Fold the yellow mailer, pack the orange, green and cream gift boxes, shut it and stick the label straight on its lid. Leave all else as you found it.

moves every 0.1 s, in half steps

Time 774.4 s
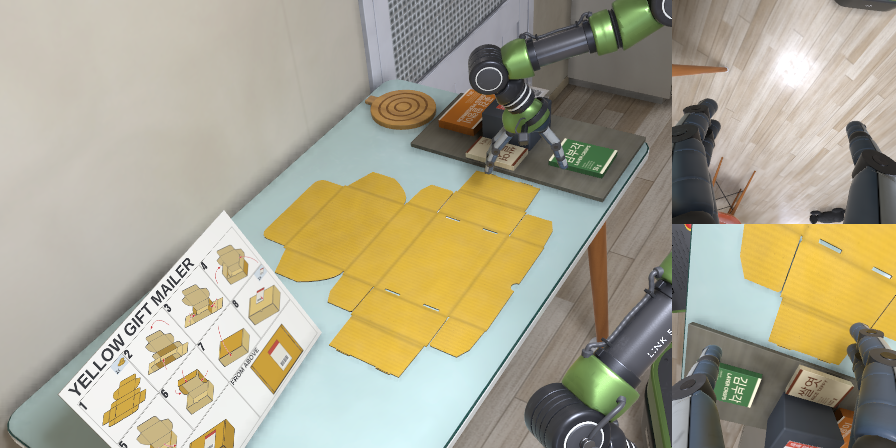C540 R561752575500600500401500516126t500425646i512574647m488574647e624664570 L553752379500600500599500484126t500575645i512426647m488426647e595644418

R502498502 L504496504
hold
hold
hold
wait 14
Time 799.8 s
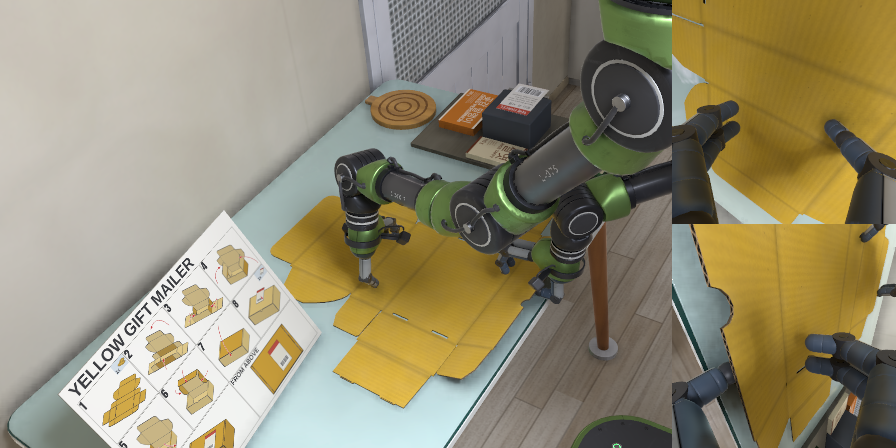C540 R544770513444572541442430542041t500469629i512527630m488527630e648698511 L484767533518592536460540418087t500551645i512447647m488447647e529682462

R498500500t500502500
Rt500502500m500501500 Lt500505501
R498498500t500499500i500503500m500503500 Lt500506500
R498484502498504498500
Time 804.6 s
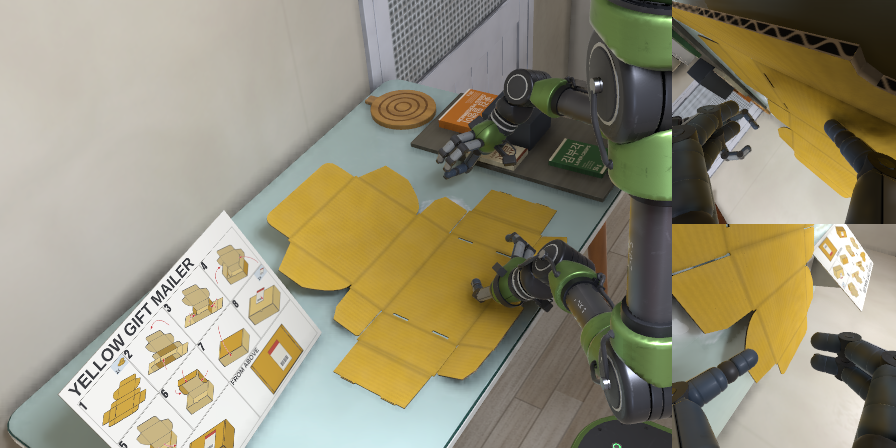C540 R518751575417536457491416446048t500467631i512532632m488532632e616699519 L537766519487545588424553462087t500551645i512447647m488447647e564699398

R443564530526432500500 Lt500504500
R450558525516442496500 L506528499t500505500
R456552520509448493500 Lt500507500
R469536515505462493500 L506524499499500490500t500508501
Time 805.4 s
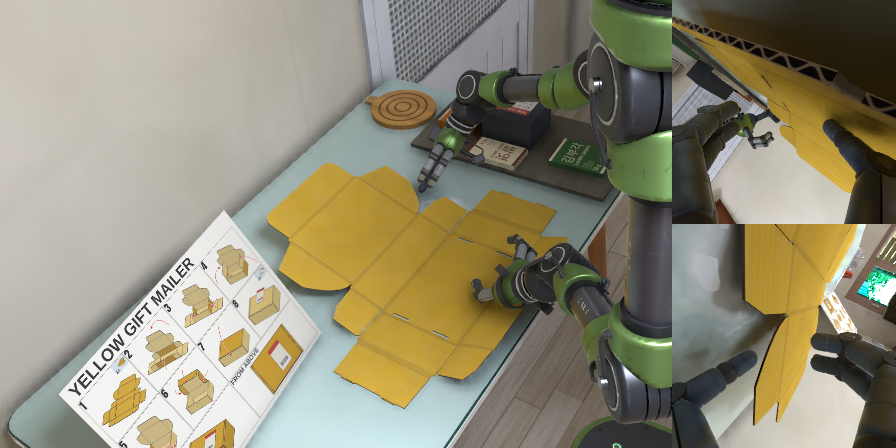C540 R508762579441544432513422439049t500467630i512532631m488532632e592685548 L537766519485544588423550462086t500550646i512447647m488447647e563699398

Rt500499501i500501501m500501501 Lt500513499
R493508493500500500500 Lt500513499
R484518481498498502500 Lt500514499
R470520465
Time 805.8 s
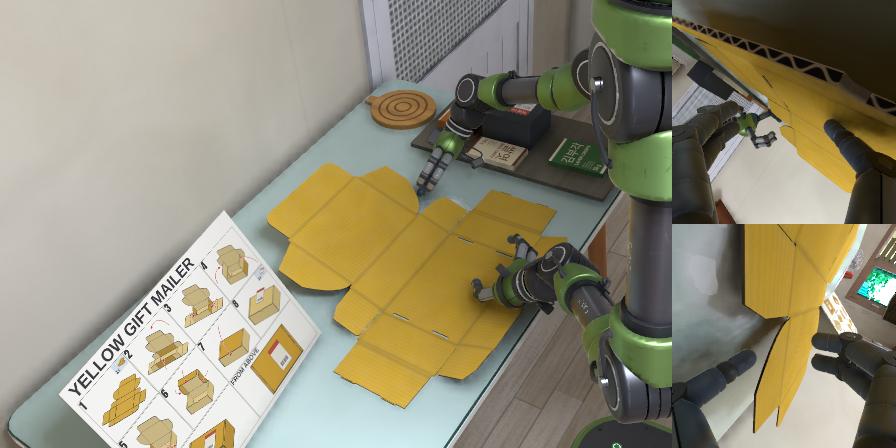C540 R507764577441543431514422439051t500466631i512533632m488533632e591684548 L537766519485544588422550462087t500551646i512447647m488447647e563699398

R461514449 Lt500515499
R459506446 Lt500515498
R461500449t500498502i500502502m500502502 Lt500516498
R476488464498498502500t500498503i500502503m500502503
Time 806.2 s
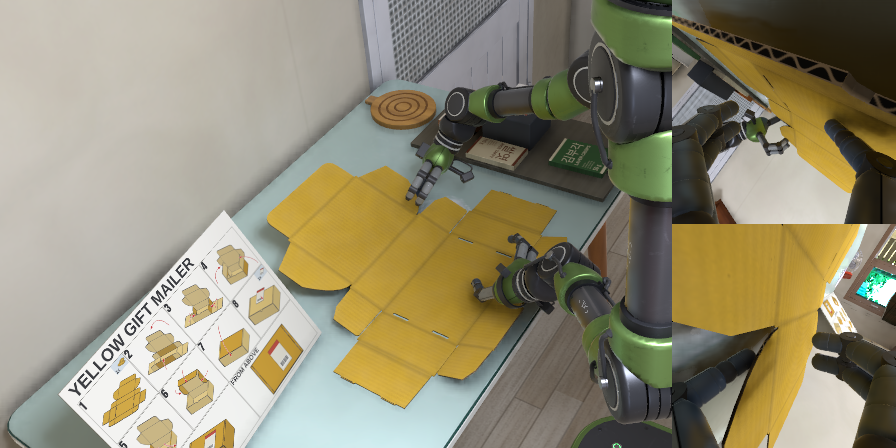C540 R500765568441543431514422439053t500465632i512534633m488534633e589685544 L537766519485544588422550462088t500552646i512447647m488447647e563699398

R492470477494494505500m500502502 Lt500516498
R511454489489490511500t500495507i500505507m500505507 Lt500517497
R525444494483486516500t500498504i500501502m500501502
R534440497482484518500t500493511i500507510m500507510 Lt500518497
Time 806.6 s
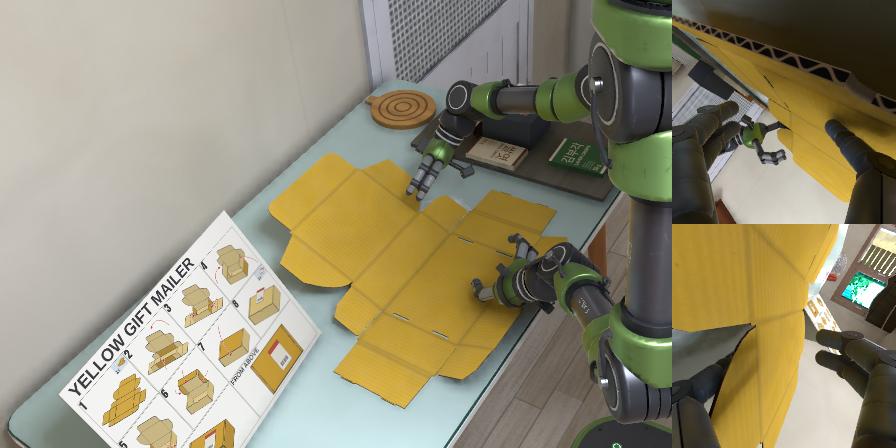C540 R502757566443534425523419446061t500460638i512538639m488538638e591687542 L538766519485544588422550462088t500552646i512447647m488447647e563699398

R540440498482482518500t500497507i500503504m500503504 Lt500518497
R539444492485482515500t500492508i500506506m500505506
R539448486489484513500t500497505i500502503m500502503 Lt500518497
R538450480493486511500t500490503i500509503m500509503 Lt500519497
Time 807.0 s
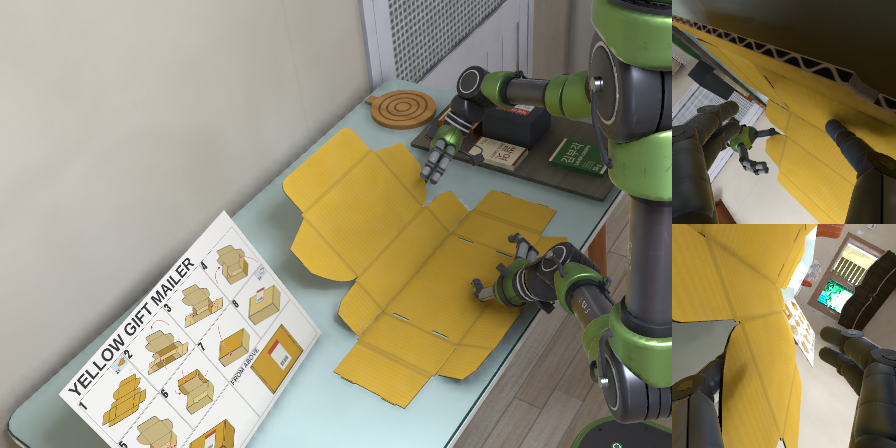C540 R509748564448524418534418455077t500450647i512544645m488544645e596689541 L538766519485544588423550462089t500552646i512447647m488447647e563699398

R542456476493488511500t500495502i500504502m500505502
R544458474493488511500t500490500i500509501m500510501 Lt500519496
R545464472493490511500t500492499i500508500m500508500
R545468472493490509500t500491498i500510500m500509500 Lt500519496
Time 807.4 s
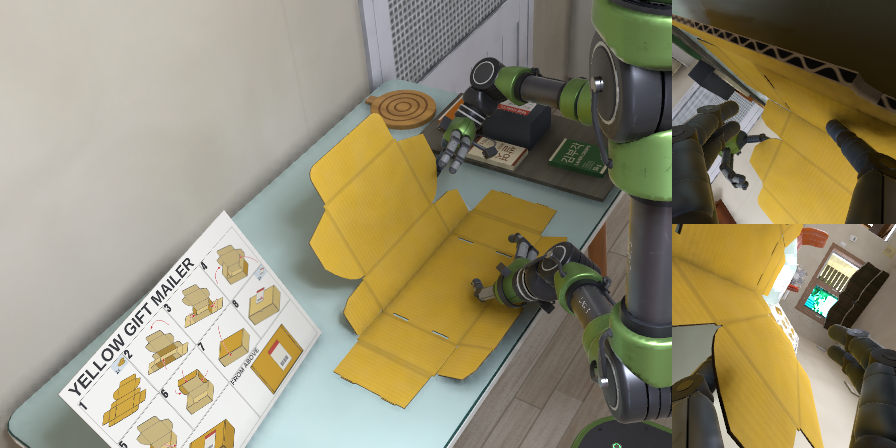C540 R517740559452518414542419460101t500437647i512554647m488554647e602693536 L538766519485544588422550462089t500553645i512447647m488447647e563699398

R547472471493488507500t500492498i500509500m500508500 Lt500519496
R547474471490488505500t500493498i500508500m500508500 Lt500520497
R549478471490488503500i500506500m500507500
R549484471490490501500t500496500i500507500m500507500
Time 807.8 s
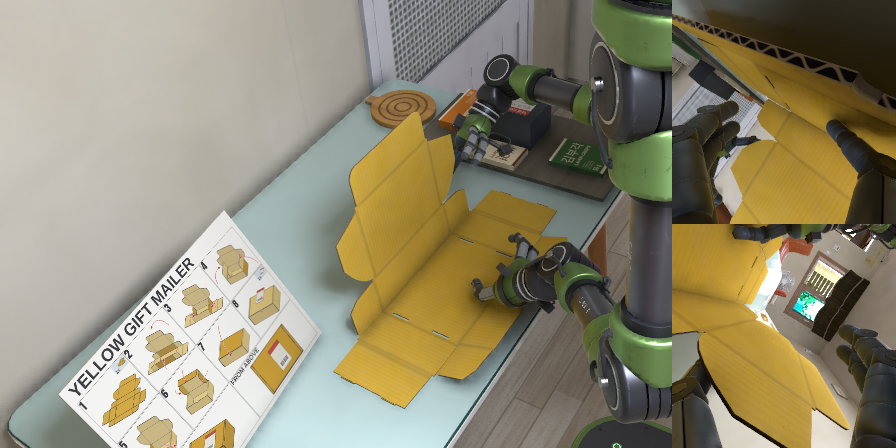C540 R525736554458513410547418466120t500427644i512563647m488563647e607695532 L538766519485544588422550462090t500553646i512447647m488447647e563699398

R551488471490490501500 Lt500520496
R549494469492492501500t500497501i500507500m500507500
R549498467t500500501 Lt500520496
R547504465t500499501i500506500m500506500
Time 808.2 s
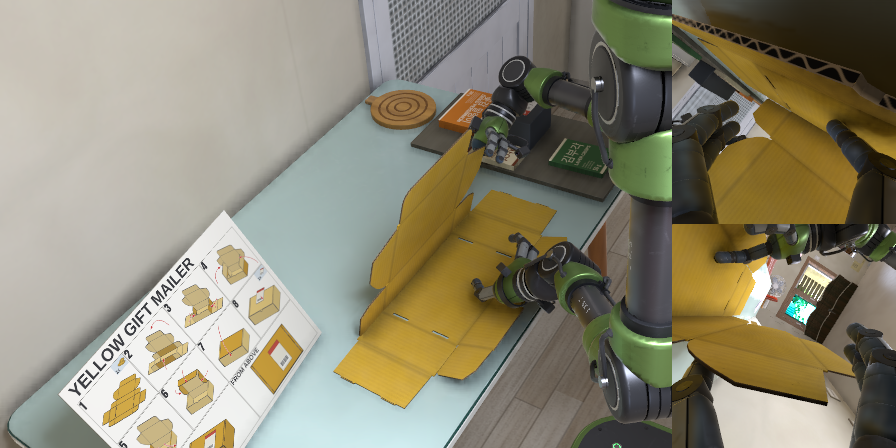C540 R534734549461509408549418471126t500421644i512571647m488571647e612697527 L538766519485544588422550462090t500554646i512447647m488447647e563699398

R545510464
R543516466t500502502
R539524468t500505502
R536530472t500506503
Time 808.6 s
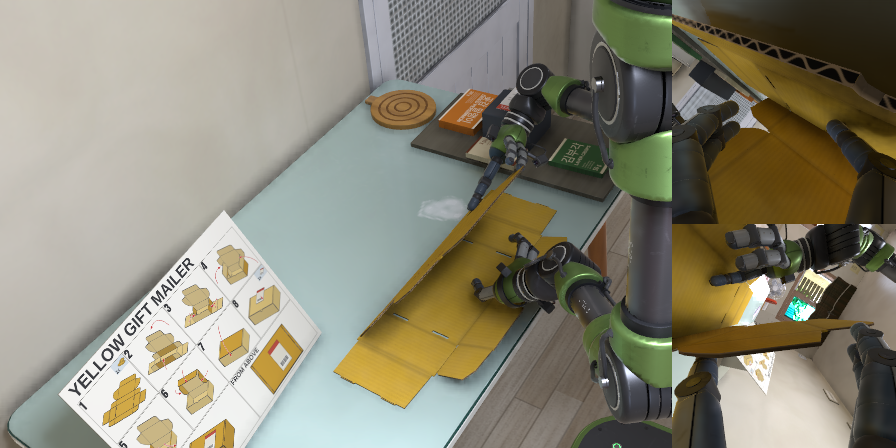C540 R541737543461509408549418471126t500421645i512574647m488574647e617699520 L538766519485544589422550462090t500554646i512447647m488447647e563699398

R534534473t500506502 Lt500521496
R524528480
Rt500504501
hold
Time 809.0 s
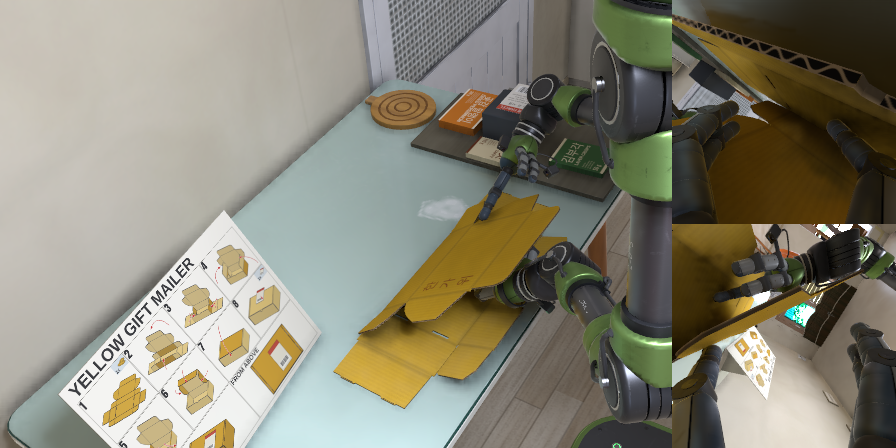C540 R545741540461509408550418471126t500425646i512574647m488574647e620700516 L538766519485544589422550462090t500554646i512447647m488447647e563699398

hold
R485488509497498494500
R464468526495500490500
R442454548492500485500t500501500
